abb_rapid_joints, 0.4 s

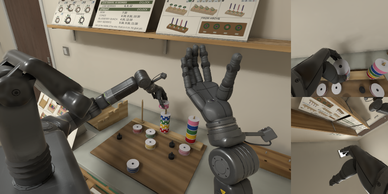R joints 53 14 -12 125 -95 21 -14, 368 -96 620, -7 7 99, 33 94 -5, 96, tips 15 -12 123, 21 106 124, 4 106 125, -13 107 122, -28 104 102. L joints 71 47 -42 83 47 -81 69, 640 343 234, 27 -35 -89, -78 -63 1, 53, tips 15 -11 124, 24 -78 125, 6 -79 125, -10 -42 56, -22 -41 51. Torso joints 303. Base. Camera 39 -307 692, 53 73 -43, 82 -58 2
T_ROB_R: MoveAbsJ [52.8,13.5,-12.4,125.0,-94.8,21.2,-13.6], vmax, fine, tool0;
T_ROB_R: g_MoveTo 96.0;
T_ROB_R: Set_thumb [15.0,-12.1,123.1];
T_ROB_R: Set_index [21.1,105.7,124.2];
T_ROB_R: Set_middle [4.0,106.4,125.3];
T_ROB_R: Set_ring [-12.5,106.7,121.6];
T_ROB_R: Set_little [-28.2,104.4,102.2];
T_ROB_L: MoveAbsJ [71.0,46.5,-41.8,83.1,46.9,-80.9,68.7], vmax, fine, tool0;
T_ROB_L: g_MoveTo 53.0;
T_ROB_L: Set_thumb [14.9,-10.6,124.5];
T_ROB_L: Set_index [23.7,-78.3,125.3];
T_ROB_L: Set_middle [5.7,-78.9,125.5];
T_ROB_L: Set_ring [-9.9,-42.0,56.0];
T_ROB_L: Set_little [-21.7,-41.4,50.9];
Set_torso [302.7];
Set_base [0.0,0.0,0.0];

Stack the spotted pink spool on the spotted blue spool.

T_ROB_R: MoveAbsJ [53.0,13.6,-12.4,125.1,-95.1,21.3,-13.2], vmax, fine, tool0;
T_ROB_R: Set_thumb [14.9,-12.0,123.1];
T_ROB_R: Set_index [21.1,105.6,124.2];
T_ROB_R: Set_ring [-12.6,106.7,121.6];
T_ROB_R: Set_little [-28.2,104.3,102.2];
T_ROB_L: MoveAbsJ [73.2,43.6,-43.4,77.9,45.3,-79.3,68.1], vmax, fine, tool0;
T_ROB_L: g_MoveTo 37.8;
T_ROB_L: Set_thumb [15.9,-23.4,123.5];
T_ROB_L: Set_index [23.0,-71.6,124.5];
T_ROB_L: Set_middle [5.8,-73.3,124.5];
T_ROB_L: Set_ring [-10.4,-41.5,56.5];
T_ROB_L: Set_little [-21.3,-41.2,51.1];
Set_torso [301.9];
